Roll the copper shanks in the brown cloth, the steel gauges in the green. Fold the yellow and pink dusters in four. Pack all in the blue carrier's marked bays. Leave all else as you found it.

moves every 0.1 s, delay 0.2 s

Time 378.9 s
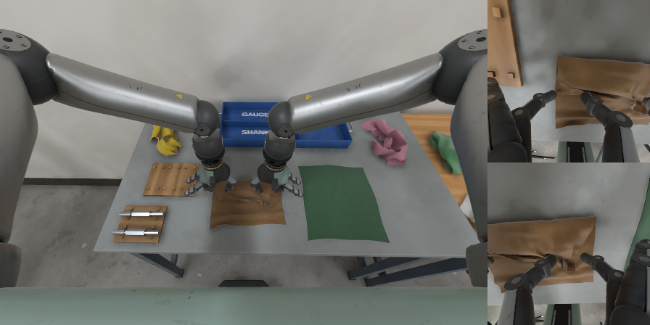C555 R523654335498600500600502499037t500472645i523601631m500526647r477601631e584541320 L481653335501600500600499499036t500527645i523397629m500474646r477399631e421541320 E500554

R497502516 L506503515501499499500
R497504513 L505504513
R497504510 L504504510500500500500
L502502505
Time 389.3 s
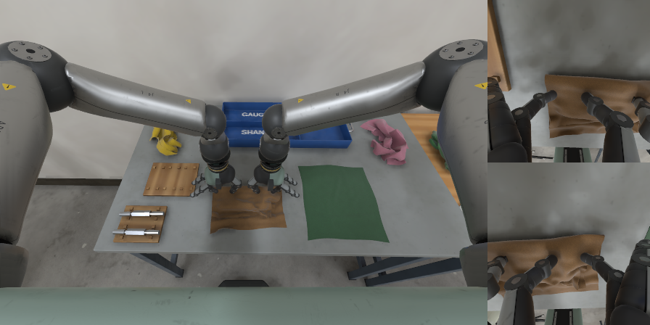C555 R521657335499600499600501499036t500473644i523601631m500526647r477601631e581544321 L484657336502600499600498499038t500529645i523397629m500474646r477399630e423545321 E500554

R501501503 L499500503
R500495500 L500494501e504493500
R500489498e497490500 L500487499
R500489495t500499500 L500487495
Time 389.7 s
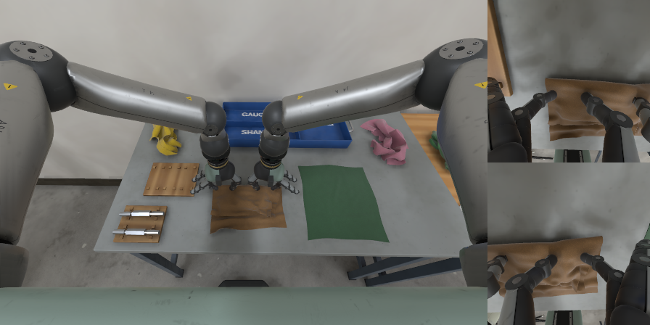C555 R521656338499600499600501499036t500472646i523601631m500526647r477601631e581544321 L484657338502600499600498499037t500529645i523397629m500474646r477399630e424545321 E500554

R500493492t500501499 L500493492
R500498488 L500499488
R500498486 L500499486
R500500484 L500499484
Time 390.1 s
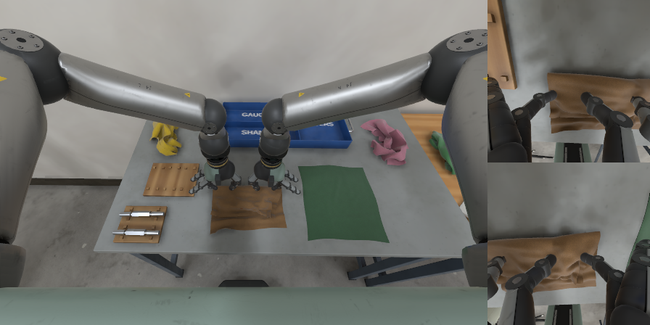C555 R521653335499600499600501499037t500471646i523601631m500526647r477601630e581541320 L484654336501600500600499499037t500529645i523397629m500474646r477399630e424541321 E500554

R500500482 L500499483
R500499484 L500499484
R500500487 L500501486
R500505490 L500506489
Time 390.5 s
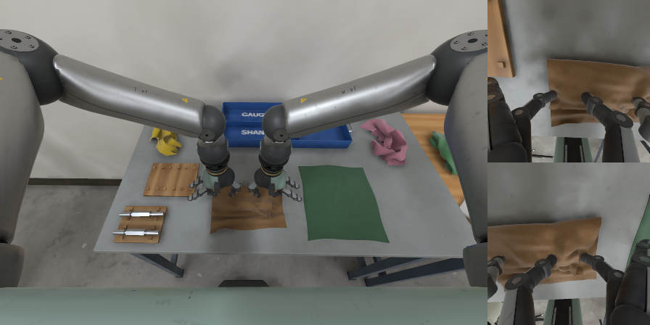C555 R521653328500600499600500499037t500472645i523601631m500526647r477601630e582541320 L484653329501600500600499500037t500529645i523397629m500474646r477399630e422541320 E500554

R500510492 L500511492
R500510495 L500510496
R500508499 L500507499
R500504503 L500503503
